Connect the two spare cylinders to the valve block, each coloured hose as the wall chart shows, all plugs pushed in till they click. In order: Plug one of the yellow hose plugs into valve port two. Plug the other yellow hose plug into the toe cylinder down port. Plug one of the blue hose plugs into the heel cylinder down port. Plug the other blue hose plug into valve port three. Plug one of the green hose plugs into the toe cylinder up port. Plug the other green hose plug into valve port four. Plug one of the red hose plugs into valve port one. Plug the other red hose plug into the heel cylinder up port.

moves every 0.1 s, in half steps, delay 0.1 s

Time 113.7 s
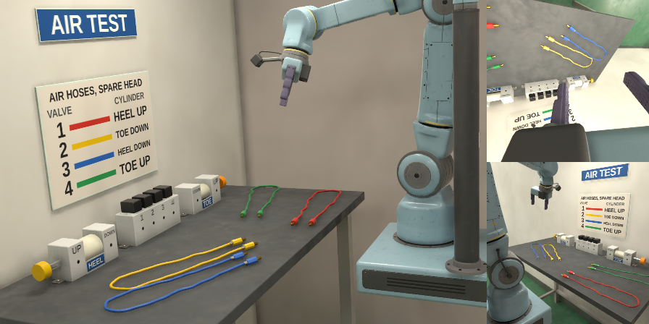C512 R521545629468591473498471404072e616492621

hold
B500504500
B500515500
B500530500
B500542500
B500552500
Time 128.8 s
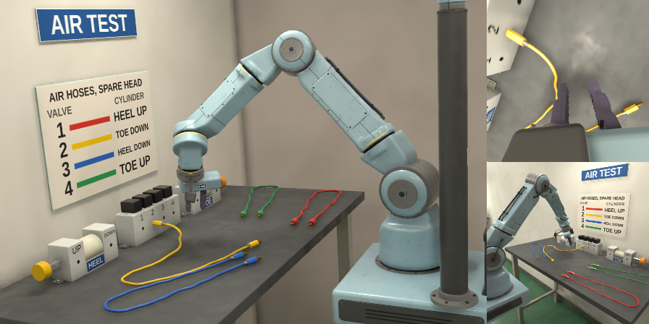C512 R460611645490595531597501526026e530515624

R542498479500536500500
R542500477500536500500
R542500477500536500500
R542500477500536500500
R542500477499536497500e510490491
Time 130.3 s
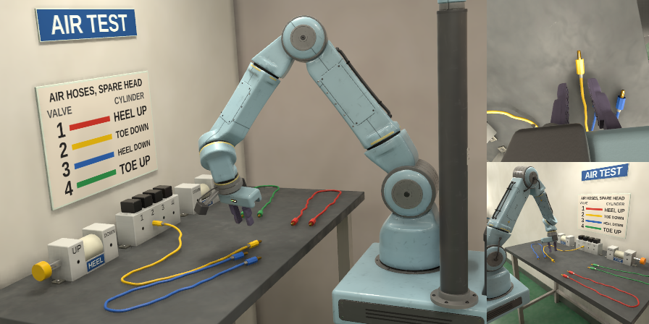C512 R492617627521595524573501432026e535508611

R505504498
R501502498500502500500
R500500500
hold
hold
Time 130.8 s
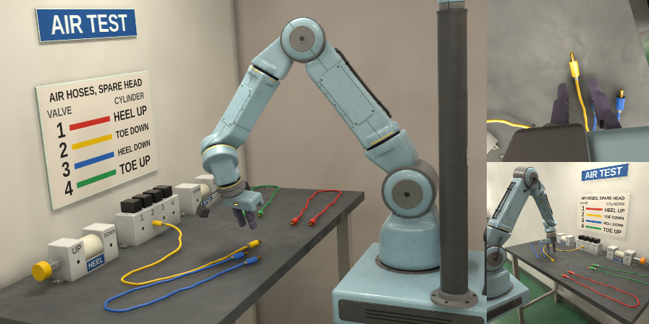C512 R493618627523595523570500429026e535508611

hold
R501510503
R504524506
R508538507
R510544508500498500500e477520515
R506542507
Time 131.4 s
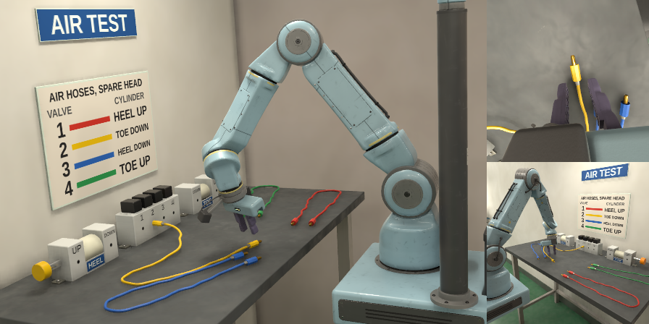C512 R494623628523595523570500429026e532510612

R503536503
R500524500
R500514500500500500473
R501506498
R504502495
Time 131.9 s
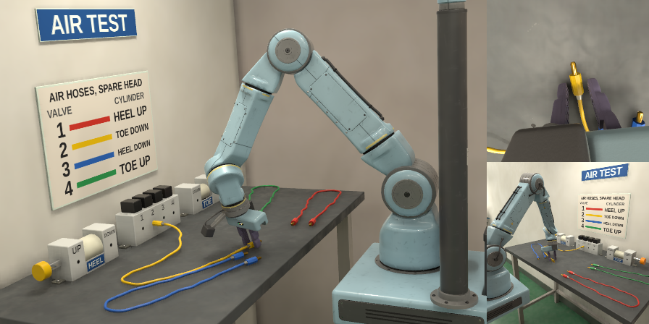C512 R495632628522595523571500429019e527514614

hold
hold
hold
R499488504500498500500
R497474508500494500500
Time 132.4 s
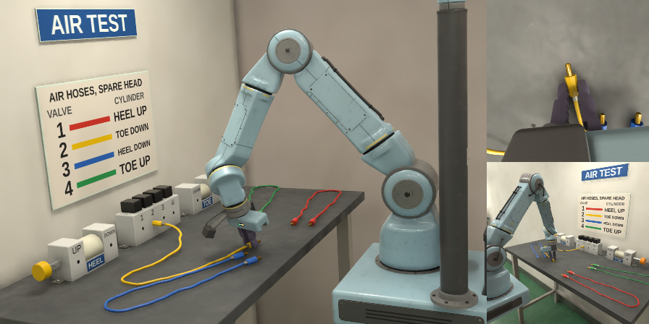C512 R495632628522595523571500429013e527514614

R496458511500484500500
R495448513499472497500
R493442519499466497500
R491444524501466498500
R488448532501464498500
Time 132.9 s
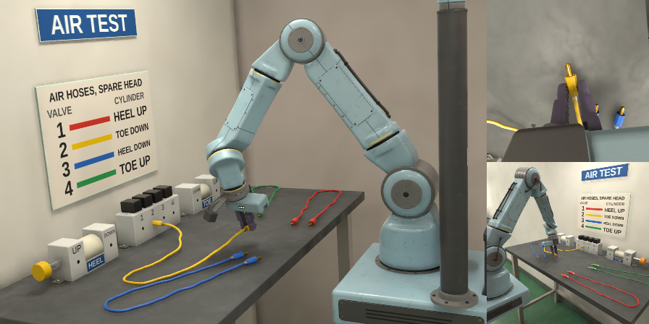C512 R494618632518595527585499447013e538507613

R486454539498464499500
R485462548498466499500
R483470553501464498500
R482480555501464498500
R482488560501464498500e509504533
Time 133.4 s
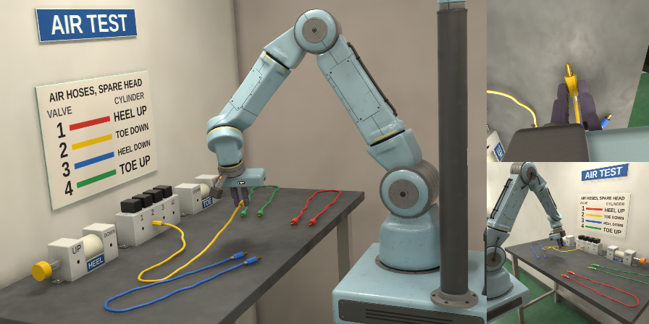C512 R490608644509595531598498478013e544504617

R481496563501464498500
R480500561500464500500
R480500561500464500500
R482502561501464498500
R480502561501464498500
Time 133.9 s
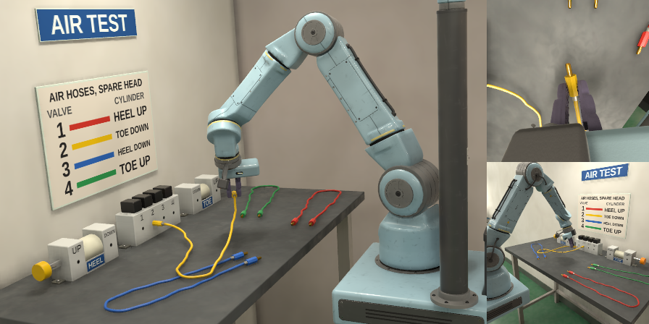C512 R485607661500595532599496512013e545507627

R480502561500464500500
R482500561500464500500
R481500559501464498500
R480502561501464498500
R480502561502464501500
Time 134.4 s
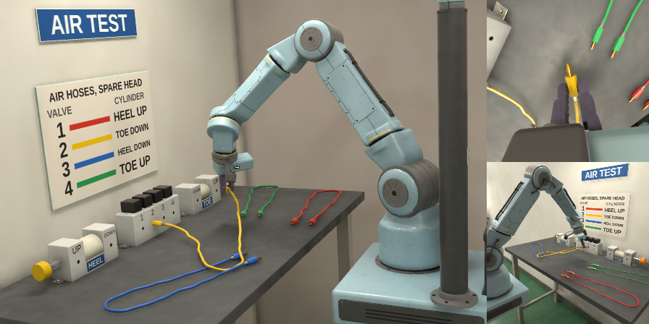C512 R479607677490595531589495545013e546512639

R481502559502464501500
R479504558501464498500
R477506558501464498500
R476506559500464500500
R475508557502464501500e507544556
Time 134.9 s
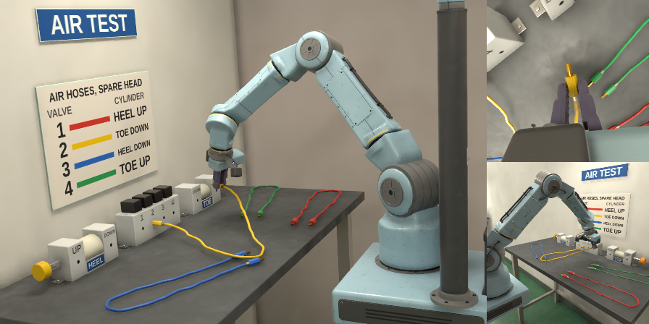C512 R474608693482595527569493572013e548520652

R473510552502466501500e504546553
R476510542502472501500
R479508533502478501500
R485506522500484500500
R491504514500490500500
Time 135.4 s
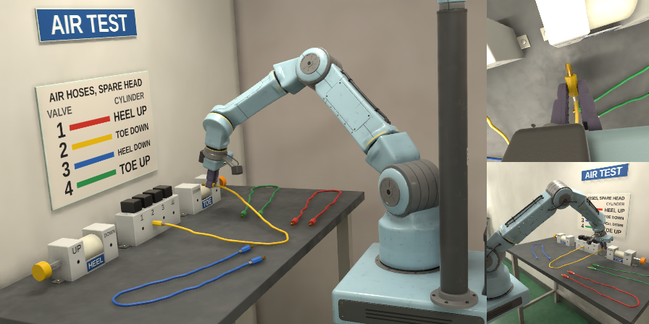C512 R468611705475594522549493587013e548529662

R496502505
hold
hold
hold
R502512501
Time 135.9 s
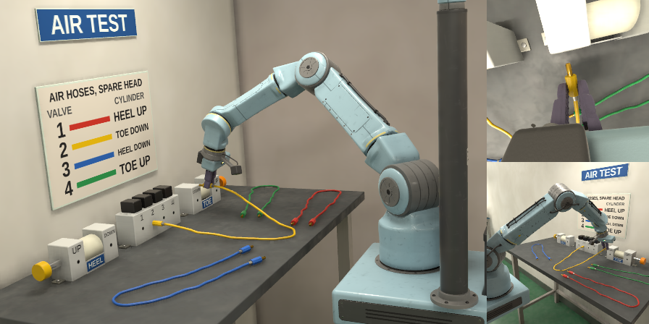C512 R467611706474594521545493589013e547531663

R501526503
R500540506
R500546506
R500542506
R498530506
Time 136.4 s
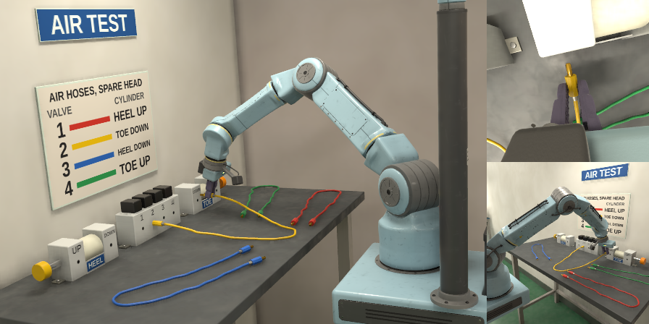C512 R467621708474594521545493589013e545536666

R493518506
R492508505
R490502505
R490500503
R492502504
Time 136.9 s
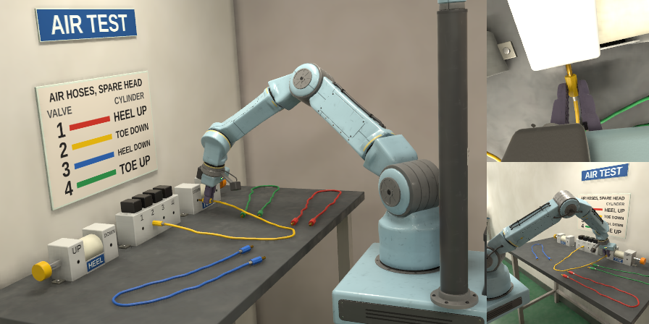C512 R465624709474594521545493589013e543539667

R492500504
R492500505
R492498504
R495500502
hold
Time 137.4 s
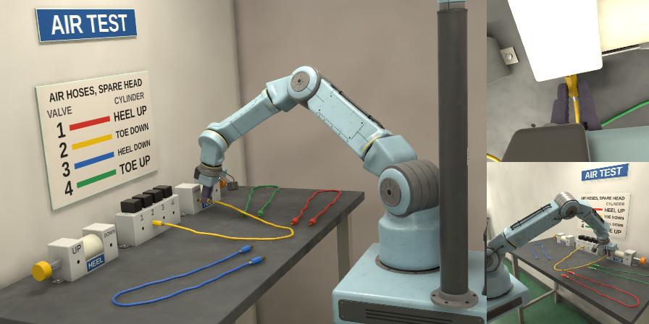C512 R463624710475595521545493589013e542540667

hold
R492500505
R486500508
R481500510
R484500509
R481500510
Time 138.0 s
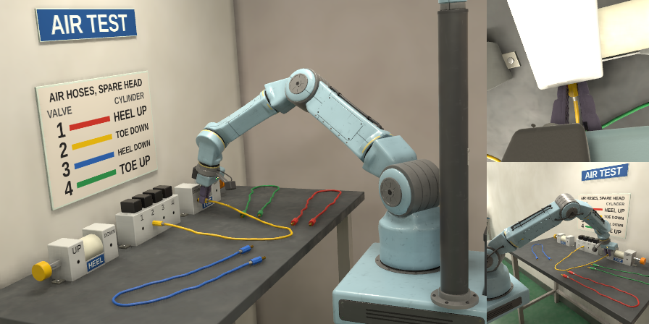C512 R461624711475595520545493589013e540542667

R479500511
hold
hold
R492500505
R497500503
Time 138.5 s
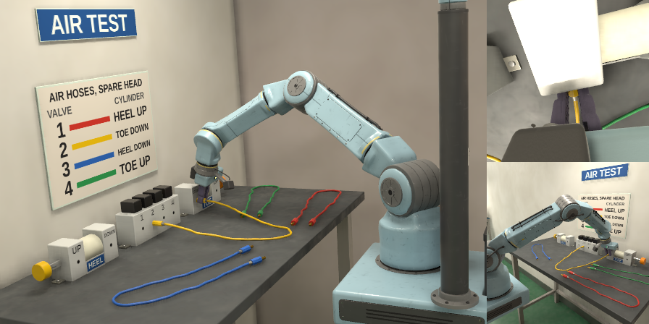C512 R461624711476595520546493589013e539543667

R500500500
R503500499
hold
R505500498
hold
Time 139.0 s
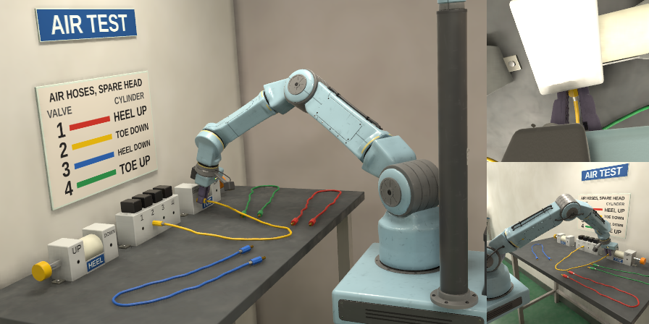C512 R461624711474594521545492589013e540542667

R503500497501500498500
hold
hold
R503500499498500499514
R500500500
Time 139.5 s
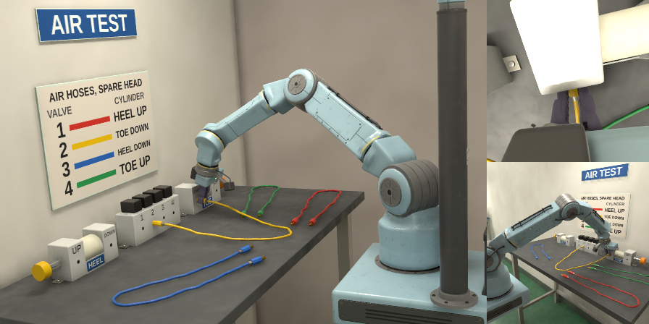C512 R461624711474594521545492589013e540542667

R499500497
R498500495
hold
hold
hold
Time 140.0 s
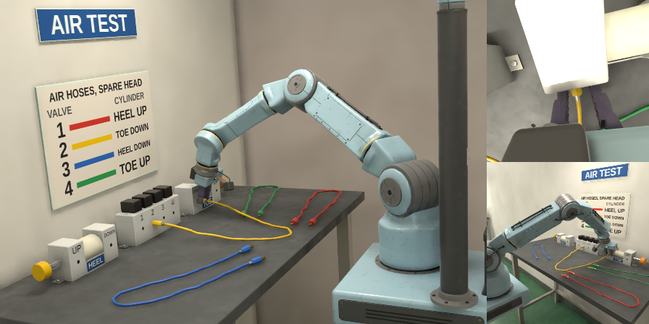C512 R460624711475594521545492589027e539542667

hold
R503486499e510494502
R508468495500502500500
R514452484500514500500
R518450473500526500500
R520458456499532502500
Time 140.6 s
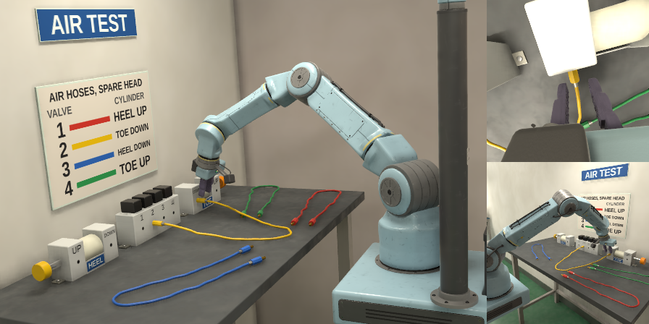C512 R463615707477594523554492584027e542534663

R523472442497536501500
R520488435498538499500
R519496430500538500500
R520498428499538502500
R518498432497538501500
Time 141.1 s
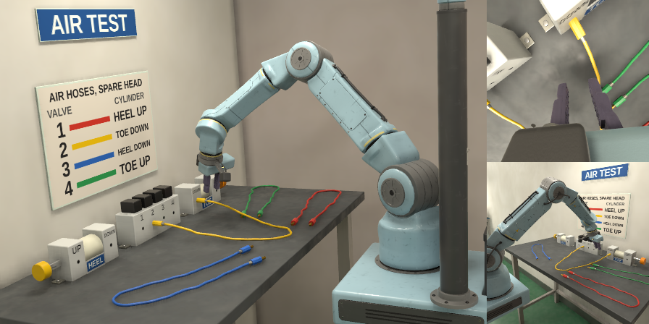C512 R469611690484594529579494561027e541521648

R517500430497540501500e490472452
R517500430500538500500e491476454
R520500433500536500500e492476452
R519500430499538502500
R518500432499538502500
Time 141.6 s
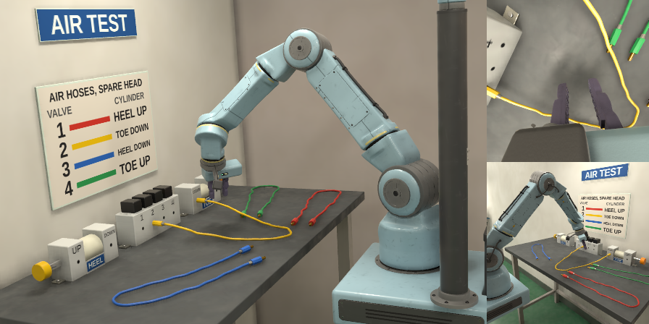C512 R474611671494594532596496528027e538514634

R519500430498538499500
R520500428498538499500
R517500430499538502500
R517500430499538502500
R520500428500538500500
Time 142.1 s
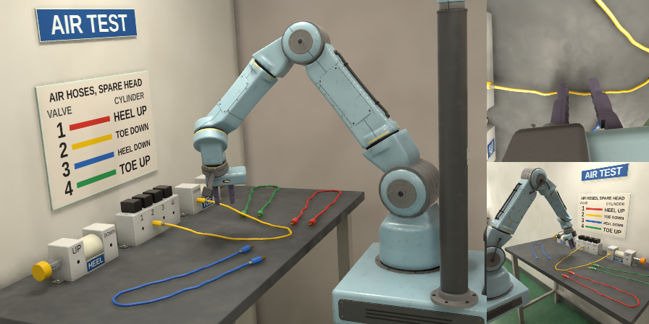C512 R478611652505595532600497493027e537510622

R519500430500536500500
R518502428499538502500
R519506430501538503500
R519510430501538503500
R518516432500536500500
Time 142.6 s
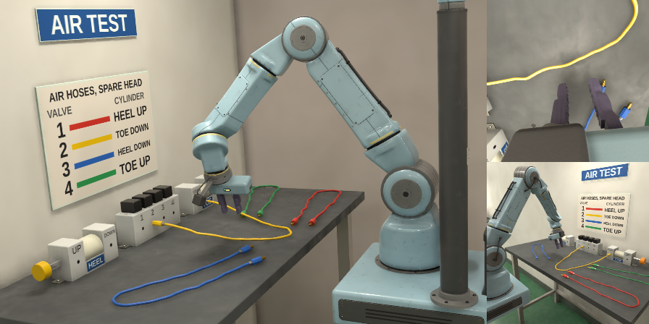C512 R484612633514595529591500459027e535507612

R516522433500536500500e485506482
R516524440500534500500
R513522452499528502500
R509518465499520502500
R506512479500512500500
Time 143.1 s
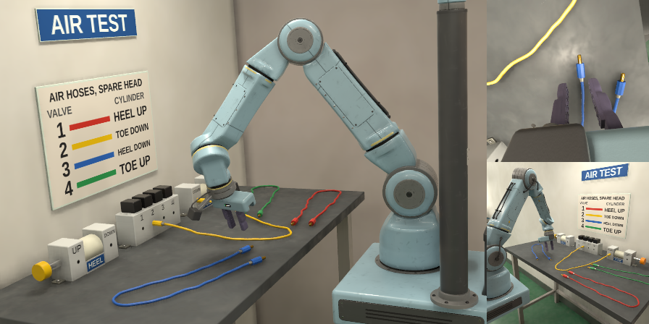C512 R487618618521595525576500435027e532509607

R503506492500506500500
hold
hold
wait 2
R503510503
R507524505
